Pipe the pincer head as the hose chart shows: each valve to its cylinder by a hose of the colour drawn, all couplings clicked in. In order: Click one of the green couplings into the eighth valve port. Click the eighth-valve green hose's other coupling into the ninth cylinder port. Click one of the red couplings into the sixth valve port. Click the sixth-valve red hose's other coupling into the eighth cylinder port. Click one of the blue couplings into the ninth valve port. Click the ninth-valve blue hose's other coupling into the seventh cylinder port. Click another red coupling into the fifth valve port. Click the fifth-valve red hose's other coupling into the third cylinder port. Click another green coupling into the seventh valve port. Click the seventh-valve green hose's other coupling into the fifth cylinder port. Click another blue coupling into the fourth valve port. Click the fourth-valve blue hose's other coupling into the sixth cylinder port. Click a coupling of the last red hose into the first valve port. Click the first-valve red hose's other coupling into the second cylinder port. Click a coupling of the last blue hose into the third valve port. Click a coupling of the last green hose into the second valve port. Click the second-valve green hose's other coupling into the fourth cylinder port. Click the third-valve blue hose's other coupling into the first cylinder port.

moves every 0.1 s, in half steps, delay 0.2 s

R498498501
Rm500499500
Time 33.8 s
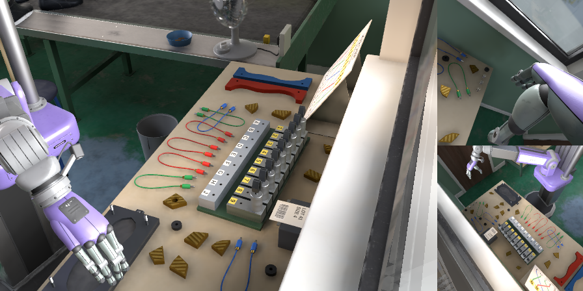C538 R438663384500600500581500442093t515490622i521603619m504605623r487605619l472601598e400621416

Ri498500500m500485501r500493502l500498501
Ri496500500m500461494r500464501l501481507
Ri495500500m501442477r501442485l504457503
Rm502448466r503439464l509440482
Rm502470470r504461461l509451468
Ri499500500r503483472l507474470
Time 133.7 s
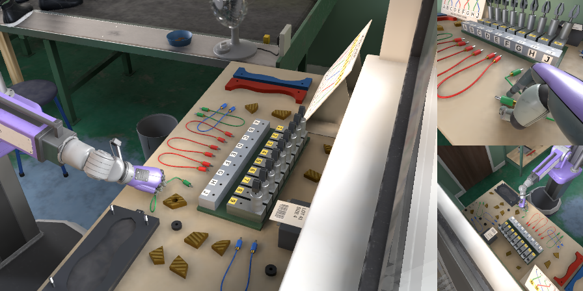C538 R440738515508584553599500486009t515528622i515567623m506535582r492530574l483531566e385692499

R495444467511498499500m500500502l500501502
R495438443521496497500l500501504
R495462438525494497500
R498498453525494497500
R500520476519496498500l500500501
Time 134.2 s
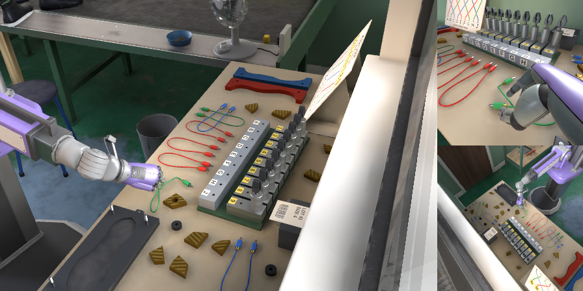C538 R439727506507578563599500488009t515528622i515567623m506536587r492531578l482532570e386686488

R498514492
hold
hold
hold
hold
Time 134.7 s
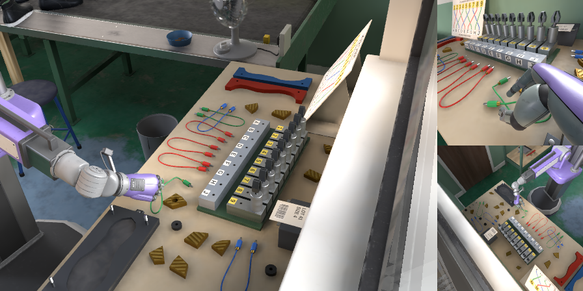C538 R439729503507572569599500490009t515528622i515567623m506536587r492531578l482532570e387691482

R513512523498488492500
R524526546498478486500
R519534551497482488500
R507530539t500501500i500501500
R499526525t500503500i500498500
R499522516t500504499i500497500m500500499
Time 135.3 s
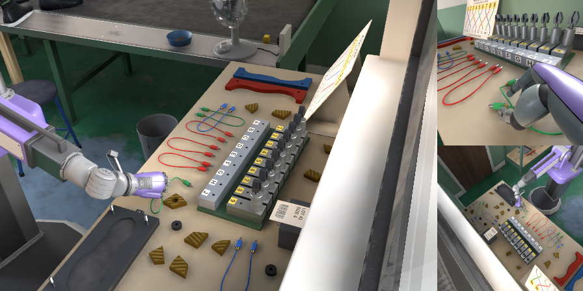C538 R442735511505573568600494500009t515528622i515567623m506536587r492531578l482532570e391697487

R496522506t500500501i500501500m501500500
R498520501t500502501i500499500m501500500
R497514499t498502501i500496500m500500501
Ri500495499
Rt495502501i499499500
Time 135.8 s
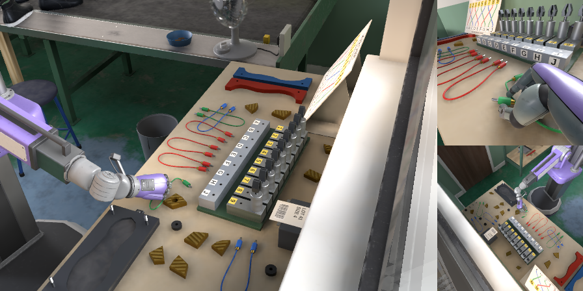C538 R442739514505573568600493500003t519533621i516566623m507536587r492531578l482532570e391701488

R501510502t495502501
Rt495503500i499501500
Rt495503500
Rt495504500
hold
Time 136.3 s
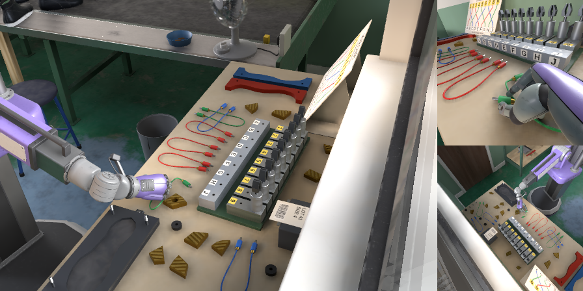C538 R442739514505573569600493500000t520536622i516566623m506536587r492531578l482532570e391701488

Rt495504500
Rt495501499i500497499m500500499
Rt496508496i501489498m500499497r500499498l500500499
Rt497515493i502481496m500498496r500499496l501499496
Rt498518491i503478494m500498496
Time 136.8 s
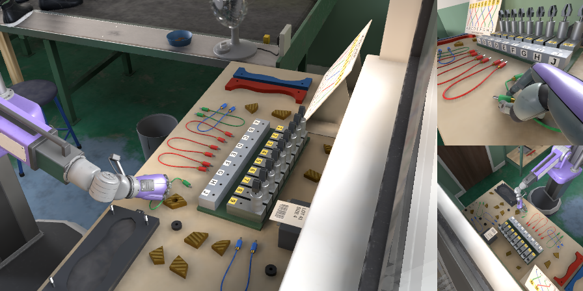C538 R442739514505573568600493500000t520539622i516566623m506536587r492531578l482532570e391701488

R498506501t498517492m500498496r500499496l502499496
R500492500m500498496r500499496l502500496
R506474499498498501500m500499496r500499496l501500496
R514456498488496497500m501499496r500499496l501499496
R522448496474492492500t498511495i501486496m501499496r500499496l500499496
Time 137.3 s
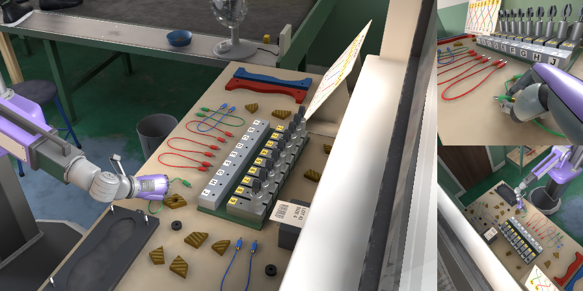C538 R443738514505573568600493500000t518541621i517564623m506533580r492530572l484531563e392699489

R531446496464488488500t498506498i500491498m500499496r500499496
R538448496458486486500m500499496r500499496l500500498
R526466494471490489500t499508497m500499496r500499496
R510484498m500499496r500500496l500501499
hold
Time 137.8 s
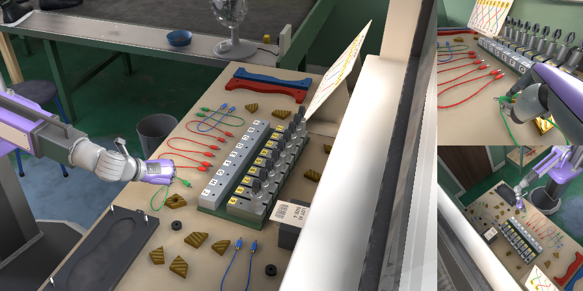C538 R450727512506588548598487511000t517539622i516563622m507532575r492528568l483530558e398684493

R496498500500500500500
Rm500501498r500501498
hold
hold
R520482495479492492500
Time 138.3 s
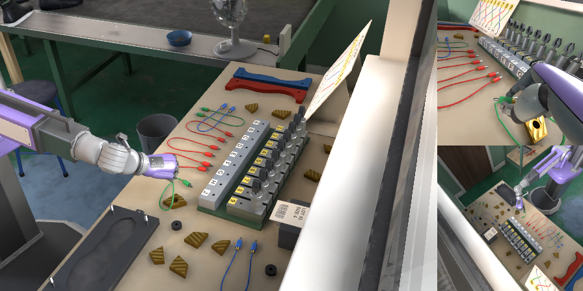C538 R451726512507589546598486513000t516539622i516563622m507532571r492529565l483531557e398684493

R540466492459486484500
R552458493447484481500
R551462491447484481500t501511496i501490498r499500498l501500500
R553466491446482479500t502513494i502488497m500500499
R553472491446482479500t502515494i502486497
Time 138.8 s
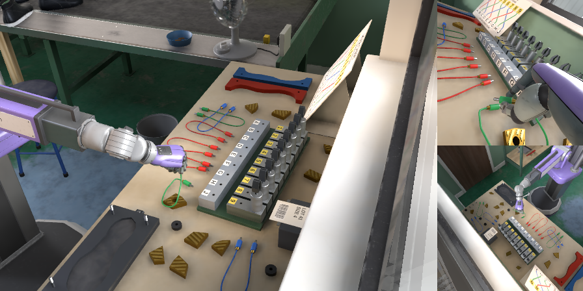C538 R460720509514598517594482528000t516539622i516563622m507533571r492529565l483531557e405675499

R553478490446484479500t502517493i503484496
R553482491444486480500t502518492i503482495
R550488490446486479500t502519491i503481495
R549494490447484481500
R543500488451486481500
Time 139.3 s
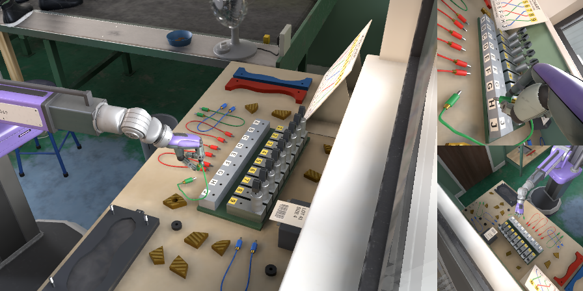C538 R476715505533590471585486551000t517540622i516562622m507533570r492529564l483531556e413671508

R538504491455488484500
R530510493462490485500
R523516493469492486500
R518522491480496490500t501517492i502486496
R516524492489498494500t500511495i500493498
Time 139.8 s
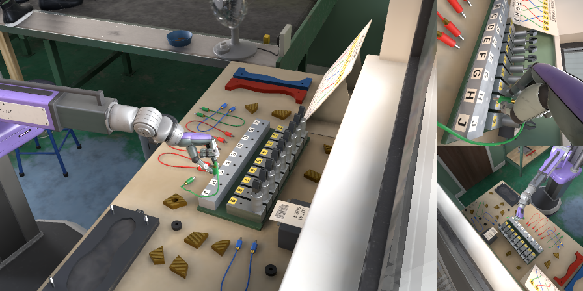C538 R485716502546572448578494562000t518539622i516562622m507533570r492529564l483531556e417677514

R511516495t500510496i500495499
Rl500500501
Ri501494499
hold
hold
R494504501498500492500
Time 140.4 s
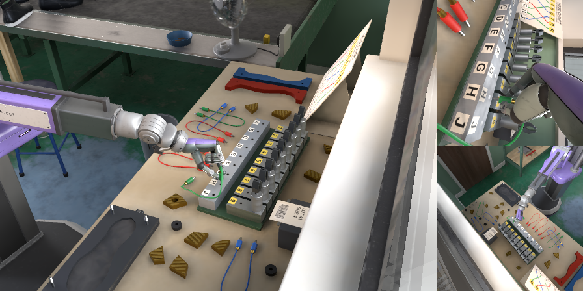C538 R488720501549568445578496563000t517539622i516563622m507533570r492529564l482531557e419682514

R490510502496500486500
R492510502
R497506499
R499506498
R499504498
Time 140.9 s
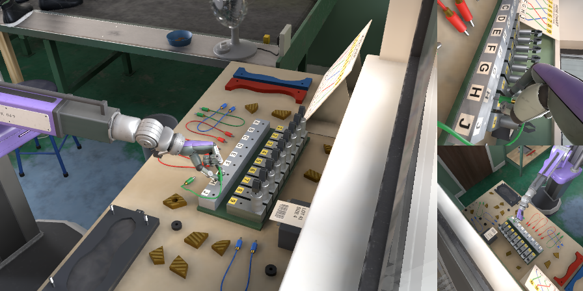C538 R487722501552564444577492563000t517539622i516563622m507533570r492529564l482531557e416686515

hold
hold
hold
R498500501
hold
R498500501
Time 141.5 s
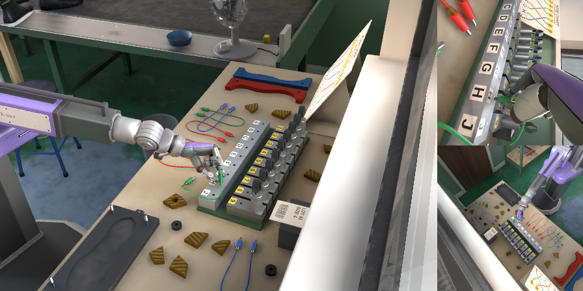C538 R487723501552564444577492563000t517539622i516563622m507533570r492529564l482531557e416686515

Rt499506498i501493498
Rt499506499i501492498
R497498499t498493503i500499500m499504517r499503514l500502514
Rt498497503i500498500
Rt499499502i501496499
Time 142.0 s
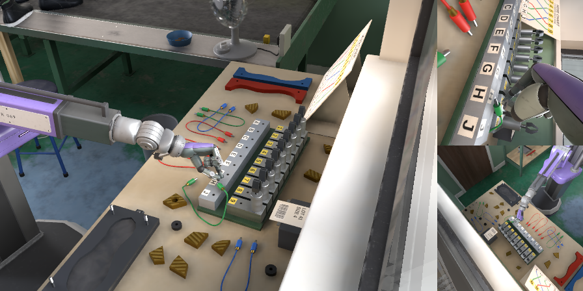C538 R487723501552564444577492563000t517545620i516557621m507533573r492529567l482531559e416687515

Rt499498500i500501500m500501505l500501504
R497492499506504499500t499494499i499504501m500501502
R497486499514510498500t499490499i499508501l500500501
R497482499522516496500t499488500i499510502m500501502
R498482501529520495500
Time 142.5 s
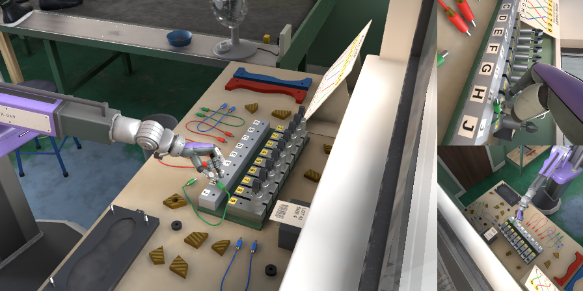C538 R487722501550567446580488559000t515535622i516561622m506537586r491532579l482532570e416686515

R496482502535526495500i499504501
R496482500540530496500
R496480500545532497500
R496482500545534497500
R494484501545534497500
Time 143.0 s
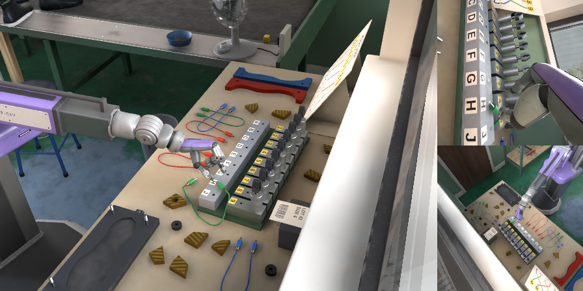C538 R487718502542580458589471534009t515528622i515567623m506537587r491532579l482532570e417682516

R492484502547536498500
R493484499547538498500
R493486499546540498500
R494490501544540499500
R492490502542540500500
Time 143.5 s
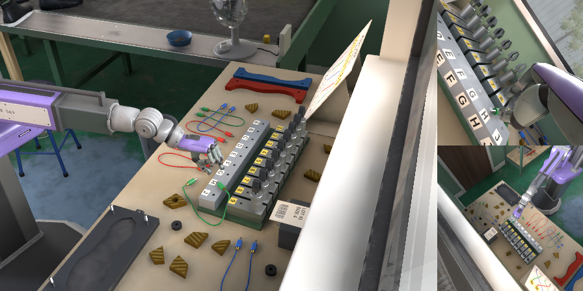C538 R485716503534592481593464491009t515528622i515567623m506537587r491532579l482532570e417677516

R492490502539542499500
R492490502539544499500
R492492502538546500500
R492492502535548499500
R492494502532550498500
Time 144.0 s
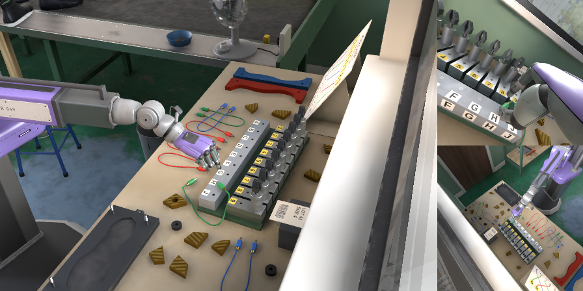C538 R483714504531595502581475447009t515528622i515567623m506537587r491532579l482532570e418673519

R490494502530550499500
R491494504528552498500
R491496504525554497500
R492498506522554496500
R491498504518556496500
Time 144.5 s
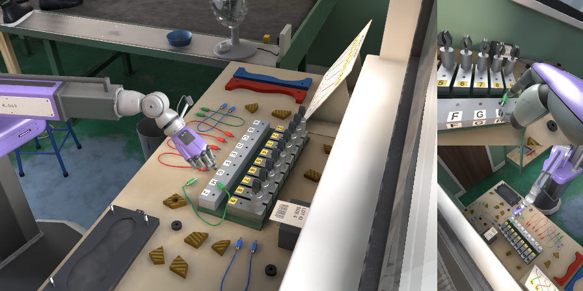C538 R482713506537592512549492413009t515528622i515567623m506537587r491532579l482532570e422670525

R492498506515556495500
R492498506512558492500
R494500507509558491500
R494502507506558490500
R494504507502558490500
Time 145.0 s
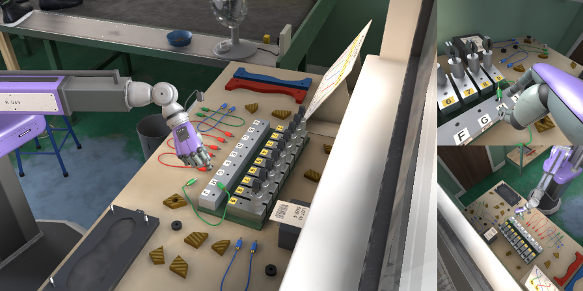C538 R480713507547588503502503400009t515528622i515567623m506537587r491532579l482532570e428669534

R495504509498558490500
R495504509495556489500
R497506508492554488500
R498506505490550487500
R501506506488546488500
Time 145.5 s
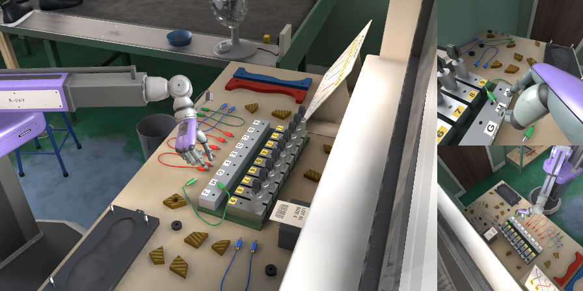C538 R480714508551582475451504413009t515528622i515567623m506537587r491532579l482532570e439673544

R500506504489540490500
R500508504488536493500
R501510502489530494500
R502512499491522495500
R501510497494514496500
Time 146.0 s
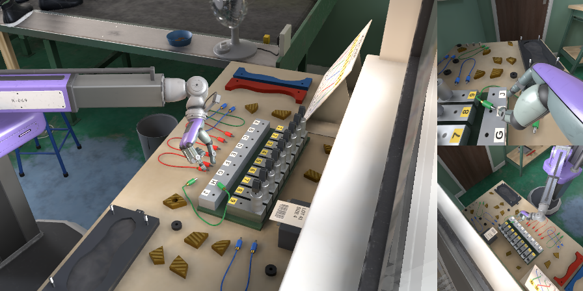C538 R480716508546575452428501431009t515528622i515567623m506537587r491532579l482532570e450679551

R499506498
hold
hold
R498490501500490500500
R496484502500480500500
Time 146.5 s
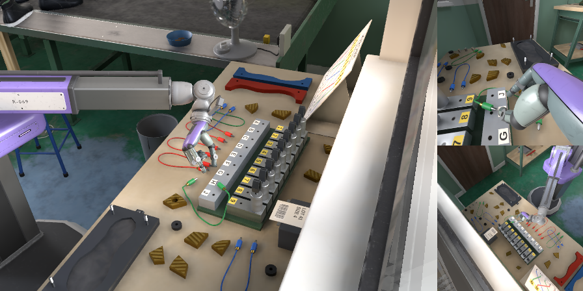C538 R480718508544573448424500435009t515528622i515567623m506537587r491532579l482532570e453682552

R493484503500470500500
R489486505500462500500
R487488506500454500500
R487488506500448500500
R488488508500444500500
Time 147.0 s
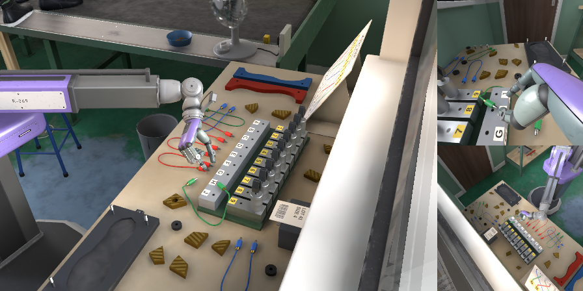C538 R479715509556573461443500418009t515528622i515567623m506537587r491532579l482532570e440679551

R487488510500440500500
R488490512500440500500
R488490512500440500500
R489492514500440500500
R487492515502438499500
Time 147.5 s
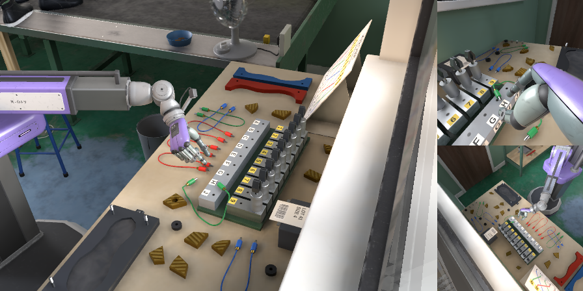C538 R478713513567574492490499401009t515528622i515567623m506537587r491532579l482532570e419677544

R487492515502440499500
R489492514502440499500
R491494513500440500500
R492494515499438498500
R492494515501438497500
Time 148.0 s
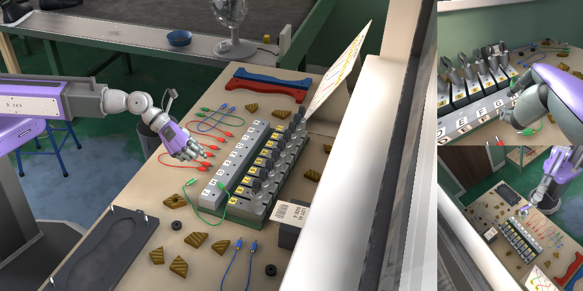C538 R475712518561574527540500409009t515528622i515567623m506537587r491532579l482532570e406676532

R493494514502440499500
R494494516500440500500
R495494518500438500500
R495494518502438499500
R496494520502438499500
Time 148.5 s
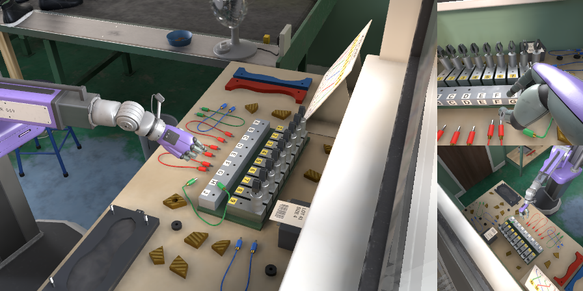C538 R473711524540575553580499440009t515528622i515567623m506537587r491532579l482532570e404675517

R496496520502438499500
R498498519503438501500
R498498519503438501500
R498498519503438501500
R498498519502440499500
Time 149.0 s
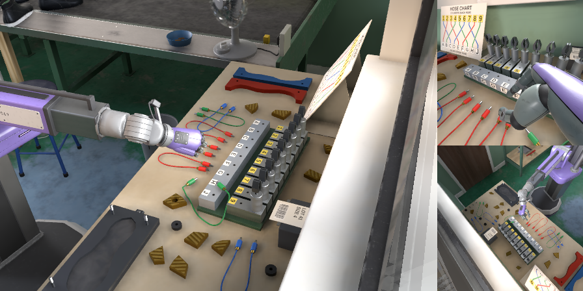C538 R471711530505575566600499493009t515528622i515567623m506537587r491532579l482532570e415675504

R498500519500442500500
R497500517501446502500
R498500514501450502500
R499502512501454502500
R499502512501460502500
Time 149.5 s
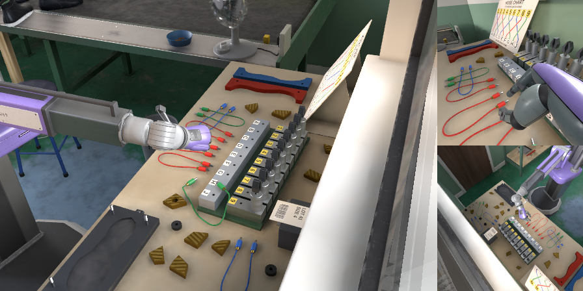C538 R470712534477575562594500535009t515528622i515567623m506537587r491532579l482532570e432676498

R498504510501468502500
R497506508500474500500
hold
R498500501500494500500
hold
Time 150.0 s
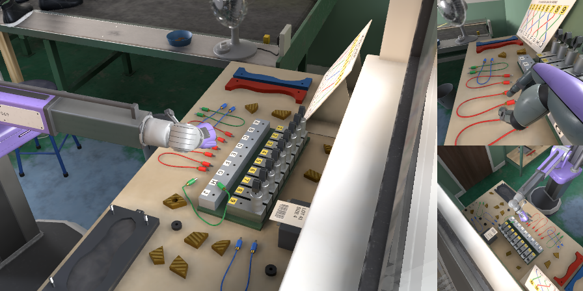C538 R470714536462575554582500557009t515528622i515567623m506537587r491532579l482532570e443677498

hold
hold
B507495506
B518487516
B530479527
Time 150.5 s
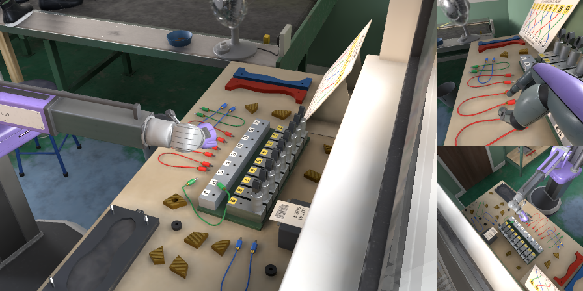C538 R470714537461575554581500558009t515528622i515567623m506537587r491532579l482532570e444677497

B539474535
B546470540
B547469541
B544470540
B537475533
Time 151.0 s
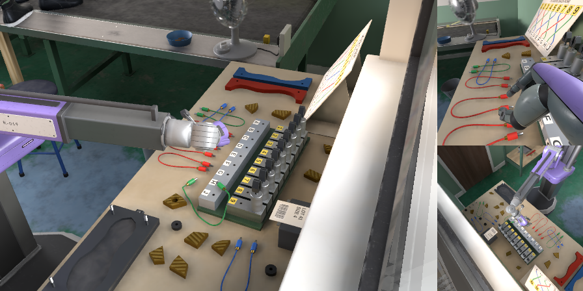C538 R480714537454575548573500568009t515528622i515567623m506537587r491532579l482532570e459677495

B527481524
B514490513
hold
hold
hold
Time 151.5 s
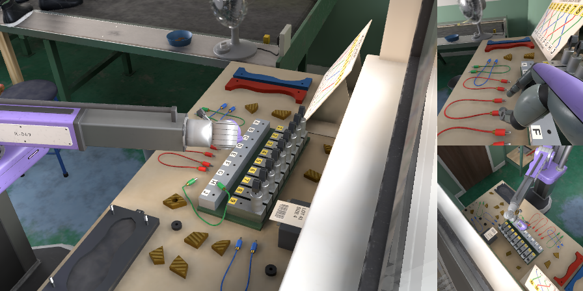C538 R485714538451575545567500574009t515528622i515567623m506537587r491532579l482532570e468677495

hold
hold
hold
R497496497
R497486480500504500500
R498478457500508500500
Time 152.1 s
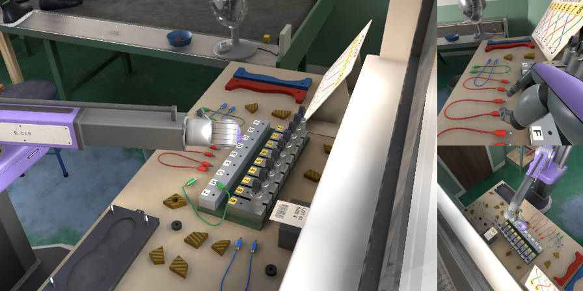C538 R485714538451575545568500574009t515528622i515567623m506537587r491532579l482532570e468677495

R500482428500512500500
R501494407500514500500
R502506393500516500500
R503514388500514500500
R505518396500514500500
